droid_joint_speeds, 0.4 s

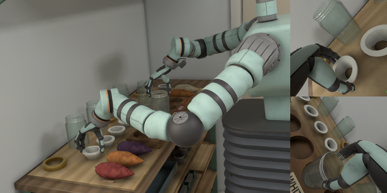R joints 72 36 -59 120 79 -111 105, 439 0 132, -1 0 -100, 94 34 -1, 62, tips 12 3 104, 17 78 105, 3 77 105. L joints 36 57 -25 94 67 -77 52, 567 344 42, 0 0 -100, -100 0 0, 60, tips 13 -4 105, 18 -77 106, 3 -76 105. Torso joints 258. Base. Camera -17 1247 539, 37 -88 -30, -93 -36 -9

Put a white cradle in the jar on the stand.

[0.04, 0.01, 0.02, 0.00, 0.06, -0.02, 0.02, 0.17, 0.000, -0.034, 0.001, 0.001, 0.026, -0.001, -0.001, 0.019, 0.000, 0.15, 0.08, -0.01, 0.30, 0.19, -0.38, 0.37, 0.44, -0.001, 0.007, 0.001, 0.000, -0.006, 0.000, 0.001, -0.003, 0.000, 0.000, 0.000, 0.000, 0.000]
